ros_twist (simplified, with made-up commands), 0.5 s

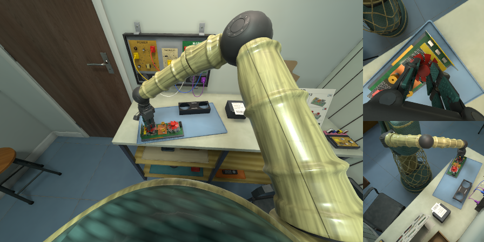R 561 358 85, -1 0 -100, 56 83 0, 26. Camera 127 22 681, 65 18 -74, 27 -96 0

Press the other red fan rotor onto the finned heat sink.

twist: {linear: {x: 0.000, y: 0.002, z: -0.018}, angular: {x: 0.00, y: 0.00, z: 0.00}}
gripper: {position: 0.018}
